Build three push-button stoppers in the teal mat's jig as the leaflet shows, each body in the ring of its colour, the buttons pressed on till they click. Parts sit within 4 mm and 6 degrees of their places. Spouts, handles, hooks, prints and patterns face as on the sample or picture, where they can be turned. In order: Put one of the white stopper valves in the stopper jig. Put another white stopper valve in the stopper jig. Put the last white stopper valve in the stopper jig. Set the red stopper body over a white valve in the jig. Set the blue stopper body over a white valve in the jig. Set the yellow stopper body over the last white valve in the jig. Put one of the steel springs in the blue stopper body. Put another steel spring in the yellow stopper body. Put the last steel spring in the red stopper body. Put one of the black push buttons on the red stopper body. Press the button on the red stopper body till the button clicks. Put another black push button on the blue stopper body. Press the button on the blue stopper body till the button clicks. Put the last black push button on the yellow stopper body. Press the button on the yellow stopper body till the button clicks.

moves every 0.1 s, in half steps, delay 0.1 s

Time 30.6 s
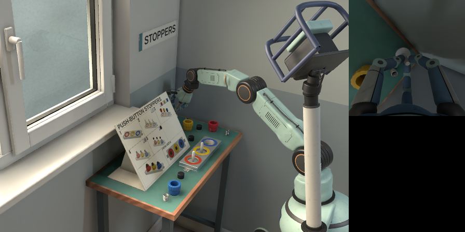C526 R513722736464588531522476595009t500487646i511506646m490506646e592656651

R553460425
R561482415503500501500
R565496413503500501500
R565506413
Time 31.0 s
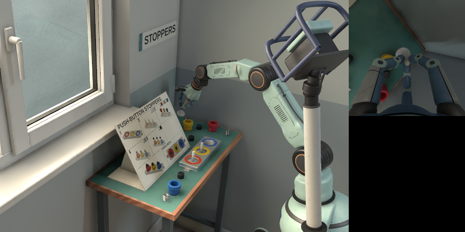C526 R524713721462587533522474594009t500487646i511506646m490506646e601634637

R562510412t500508496m509493495
R562512412495500496500
R562512412493500492500
R563512414491500489500
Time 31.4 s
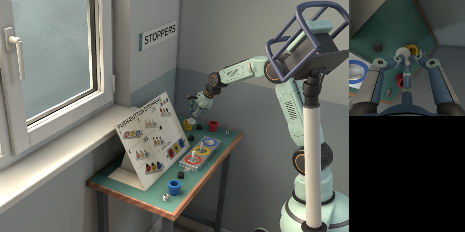C526 R537715701462587533522474594009t500487646i510506646m490506646e612621622

R561514418488500488500
R555518424487500487500
R547520438487500487500
R533522457488500488500i493495496m509493494
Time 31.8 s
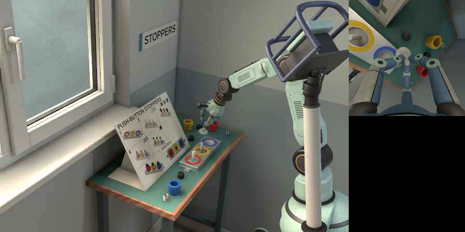C526 R550718683469591527521479596009t500487646i510506646m490506646e620614612

R516520476492500491500
R506514490
R501510497
hold
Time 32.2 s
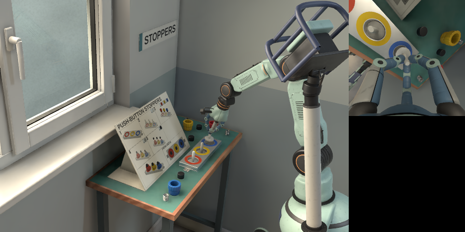C526 R555722676475594522519483597009t500487646i510506646m490506646e621614611

hold
hold
R499502503492500495500
R500506504488500491500
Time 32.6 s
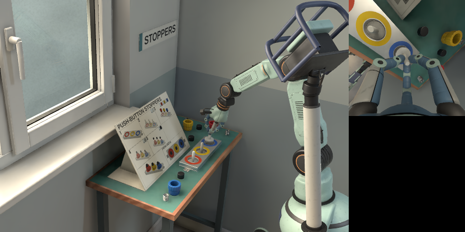C526 R555722676475594522519483597009t500487646i510506646m490506646e621614611

R499512503
R498518501497500499500
R500522500
R500524500
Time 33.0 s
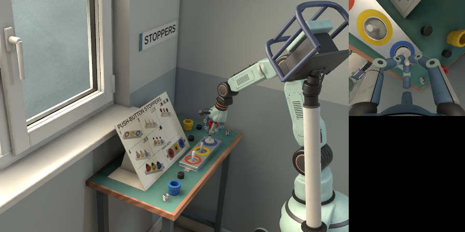C526 R555725676479596516519488597009t500487646i510506646m490506646e618616614

R500518500
R500512500t500507497i495496498m506494496
R500506500t500502499i498499499m502498499
R500502500t500499500i501500500m499501500
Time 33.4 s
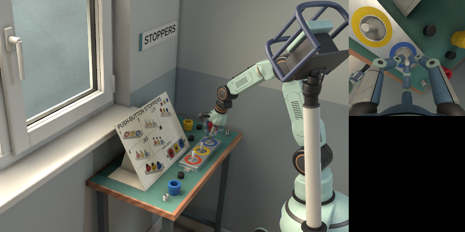C526 R555729677478596516519488598009t500487646i511506646m490506646e616617616

Rt500497500i503502500m497502500
Rt500495500i504502500m496502500
Rt500494500i506503500m494503500
Rt500496500i504502500
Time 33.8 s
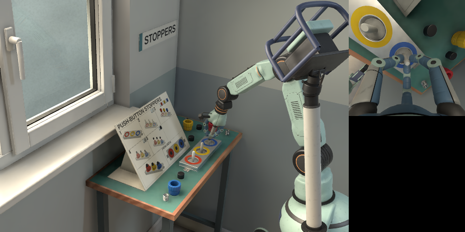C526 R555729677478596516519488598015t500484646i513508646m487508646e616617616

hold
Ri501501501
hold
hold
R502486499
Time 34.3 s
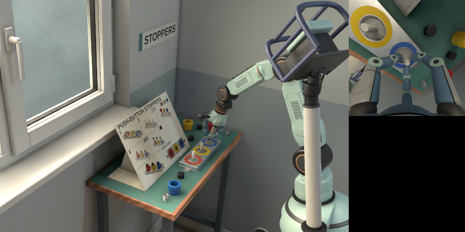C526 R555729677478596516519488597025t500480646i518510647m482510647e616617616

R503472498504502502500
R506460503511504510500
R510454513516504516500t500494500i505503500m495503500
R514462536518506519500t500482500i515509500m485509500
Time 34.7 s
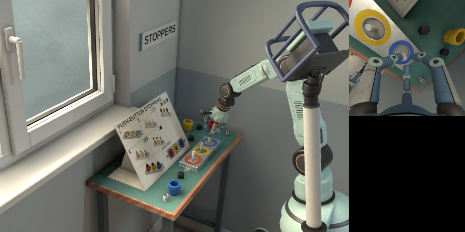C526 R556723677474594521521484596025t500480646i518510647m482510647e620614612

R514480559517508518500t500480500i518510500m483510500
R514496580513510511500
R514506591510512506500m493504500
R518510594501510497500
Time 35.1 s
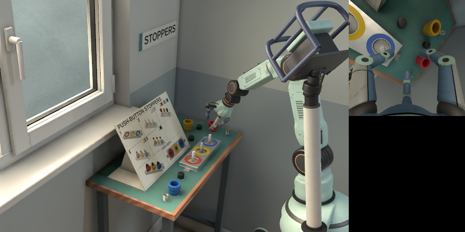C526 R559719692466588534530476592064t500460647i534520647m466520647e622613611

R520512593491510489500
R517516585484510484500
R515518570481508483500
R508520546486506488500
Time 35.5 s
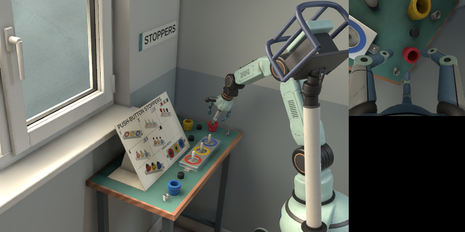C526 R564722711476593528534481592067t500459646i536521647m465520647e616620625

R503520524490504492500
R499516510
R498510504
hold
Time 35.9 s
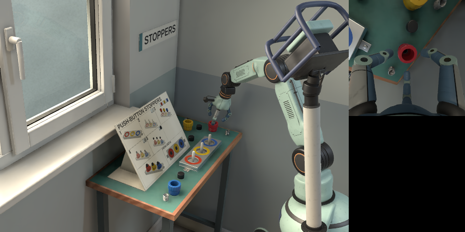C526 R565726716481596522536485592067t500459646i536521647m465520647e613625633

hold
hold
R498512504
R492526507
R491534508
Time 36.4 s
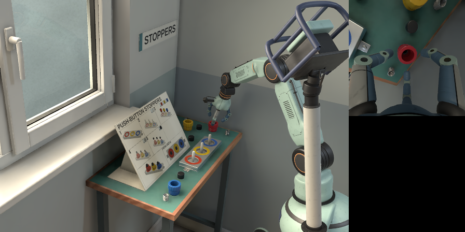C526 R564727716481596523536485592067t500459646i536521647m465520647e612626634

R493532509t500505500i495497500m504497500
R497524506
R498514504t500505500i495497500m504498500
Rt500505500i495497500m505498500
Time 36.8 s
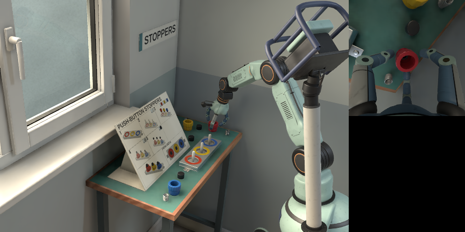C526 R563734718481596523536485592060t500462647i533519647m467519647e610629638

Rt500505500i495497500m505498500
Rt500505500i495497500m504497500
Rt500500501i498499500m500499500
Rt500503499i495497498m505497498
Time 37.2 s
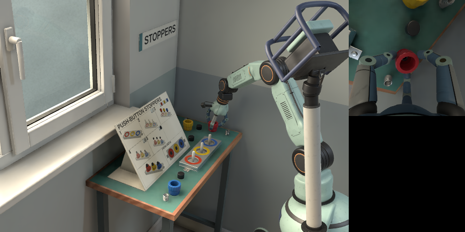C526 R563734718481596523536485592051t500467647i529516647m471517647e610629638

Rt500507498i491495497m509495497
R499498498t500510497i488493496m513493496
R498486497501498502500t500509497i489494496
R495472491504496502500
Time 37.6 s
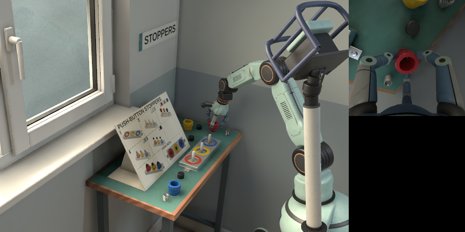C526 R562734718481596523536485592048t500468647i527515647m471516646e610629638

R487464473508492505500
R472464452511490507500
R459470431512488509500
R451474417513484511500
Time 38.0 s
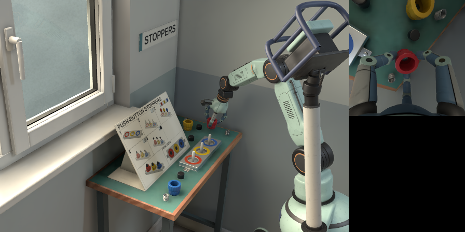C526 R558726710475593528530480593048t500468646i526515646m472516646e613622627

R454478413512482512500
R455480411511482510500
R460482408507484508500
R462482404503484505500
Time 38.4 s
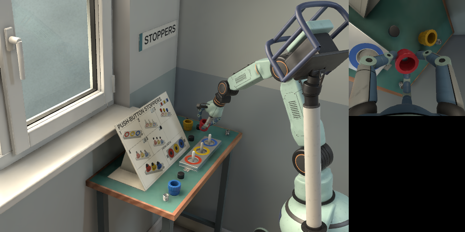C526 R548722694466588532521474594048t500468646i526515646m472516646e616618618

R469480404499482503500
R474480404496482498500
R479480401494482494500
R481482400492482491500
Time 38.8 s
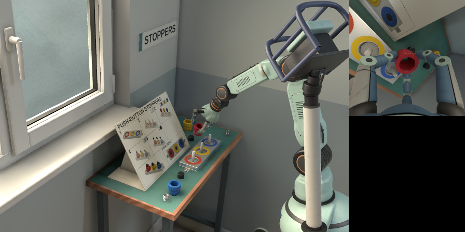C526 R540718672461587528509473596048t500468646i526515646m472516646e621613609

R482482399489482485500
R484484402487484482500
R486488409487484482500
R486494418489486481500
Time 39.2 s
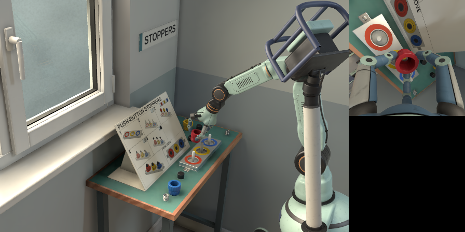C526 R536714650466592518495479598048t500468646i526515646m472516646e624612604

R489502442491490484500i490496497m511492496
R493510465494492490500
R497512483
R499510494
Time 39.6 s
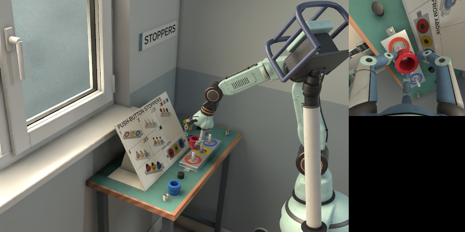C526 R534714636475596510484486598048t500468646i526516646m471516646e622612604

hold
hold
R501500502
hold
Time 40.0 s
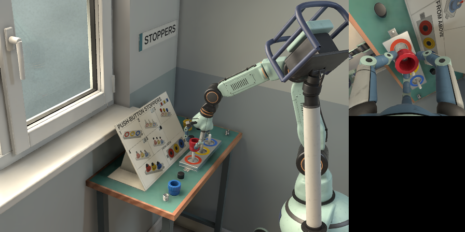C526 R534716636476597509484487598048t500468646i526516646m471516646e621613605

Ri491494497m512494496
hold
R497502499499500498500
R495504499498500497500
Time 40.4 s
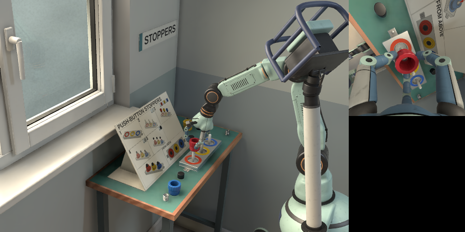C526 R534716636476597509484487598048t500468646i526515646m471516646e621613605

R495510499
R497518499
R500524500
R500530500
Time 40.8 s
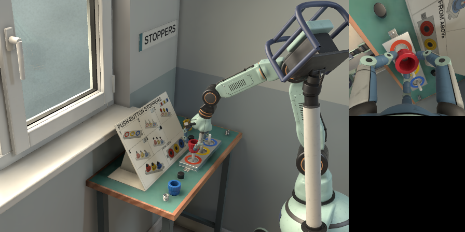C526 R533718635477597508484488598048t500468646i527515646m472516646e619613605

R500536500
R500538500
R500536500i491496497m512492496
R500530500
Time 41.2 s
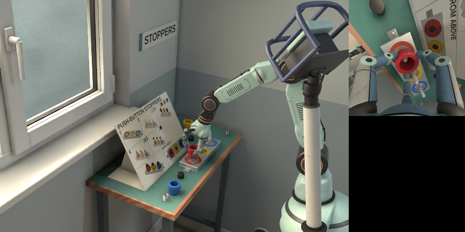C526 R533726635477597508484488598048t500468646i527515646m472516646e615615607

R500522500
R500514500
R502508499t500504499i496498499m506496498
Rt500501500i500499500m501500500
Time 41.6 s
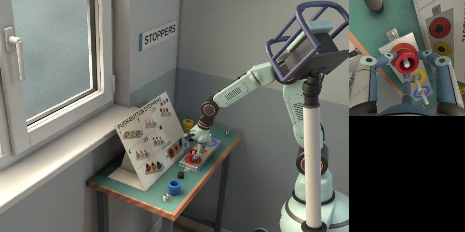C526 R533731636477597508484488598048t500468646i526515646m471516646e612616608

R500500500t500498500i502501500m498501500
Rt500496500i503502500m496502500
Rt500493500i506504500m495503500
Rt500495500i506504500
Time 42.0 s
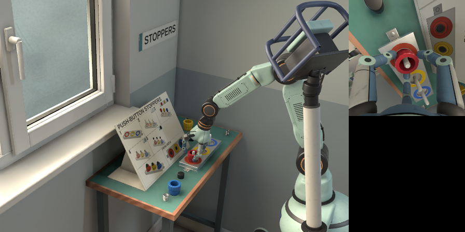C526 R533731635477597508484488598054t500465647i529517647m469518647e612616608

hold
Ri502501500
hold
hold
R502486499
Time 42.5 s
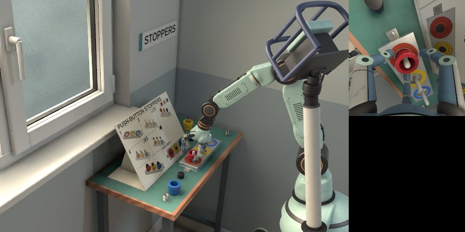C526 R533731635477597508484488598063t500461647i534520647m466520647e612616608

R503472498501498502500
R504462486503494510500
R498458469506492518500t500498500i502501500m499501500
R490464443506490522500
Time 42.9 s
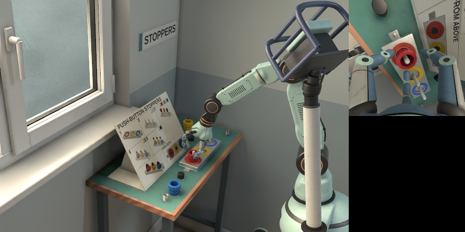C526 R534725633472596509482485597063t500461647i534520647m466520647e617614606

R483476420507486524500
R477488409505484520500
R474496409501484513500
R470502406499482505500
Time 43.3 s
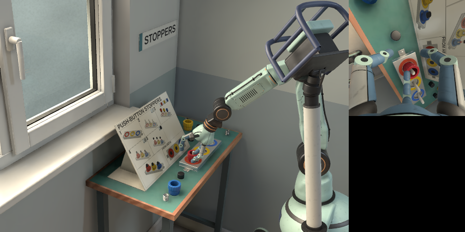C526 R529720616456589510475477594066t500459647i536521647m465521647e625611602

R470506406496482498500
R469508407497484490500
R470510409498484485500
R470512418499486482500
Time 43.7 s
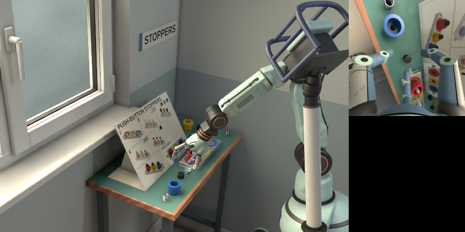C526 R522721595459591503462480590066t500459647i536521647m465521647e619613601

R473514430499488482500
R481516451499490487500
R487516473499494491500
R493512488
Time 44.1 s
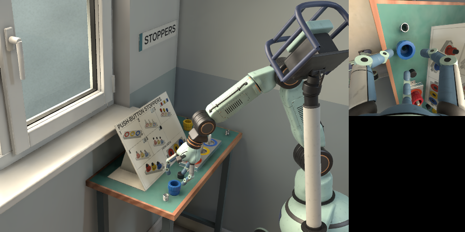C526 R517725582470595500453485587066t500459647i536521647m465521647e608617598

R496510498
hold
hold
hold
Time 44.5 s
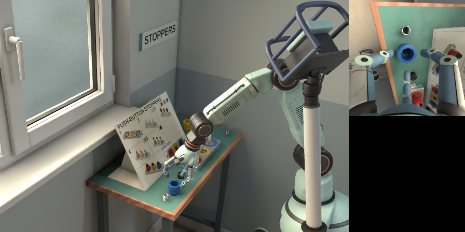C526 R516726581471596500452486587066t500459647i536521647m465521647e605618597

hold
R496512498502498499500
R491524496
R489530497
R490532499t500505500i496498500m504497500
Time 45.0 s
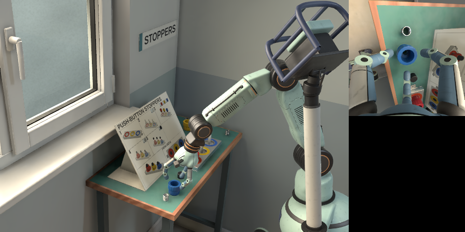C526 R515729581471596500451485586066t500459647i536521647m465521647e603619596

R493522500
R496512500t500505500i496498500m504497500
Rt500505500i496497500m505498500
R500502500t500505500i496497500m505498500
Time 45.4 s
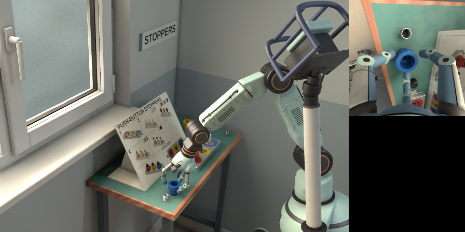C526 R514734581471596500452485586058t500464647i533519647m468518647e599621596

Rt500505500i496497500m505498500
Rt500505500i495498500m504497500
Rt500501499i498499499m502498499
Rt500504499i494497498m506496498
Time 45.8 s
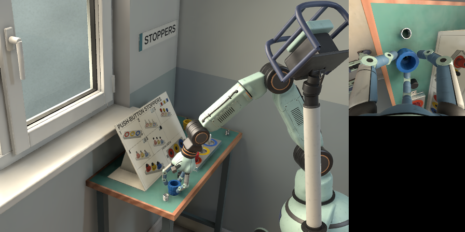C526 R514734581471596500452485586049t500469647i529517647m472516647e599621596

R500498500t500508497i490494496m510494496
R500486500499502503500t500509497i489493496m512493496
R502472503499504505500t500509497
R509460520500504507500i490494497
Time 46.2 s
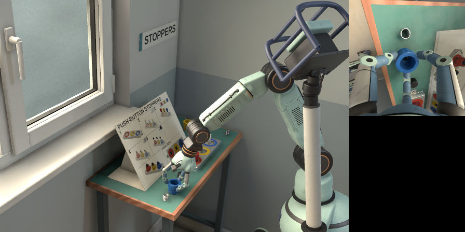C526 R513732581470595500453485587047t500469646i528516646m473516646e600621596

R518454543499506510500
R529458564500508512500
R536466581500508512500
R538474589502508511500
